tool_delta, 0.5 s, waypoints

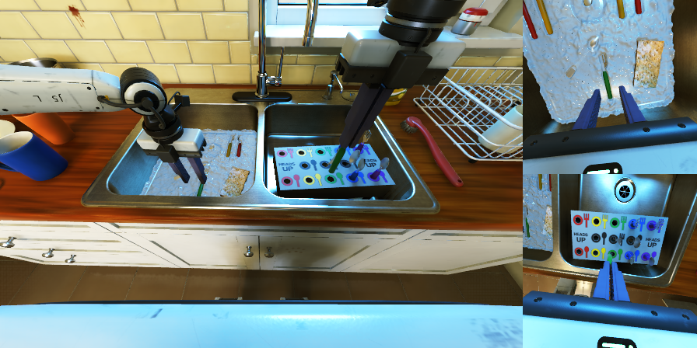R 172 229 265, -2 100 0, 100 2 -2, 4. L -194 406 302, 2 100 3, 100 -2 -8, 40. Base. Head 0 52. Camera 490, 0 79 62, 100 0 0

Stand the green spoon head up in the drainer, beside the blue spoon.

R498505516498500501496 L497493526503497494500
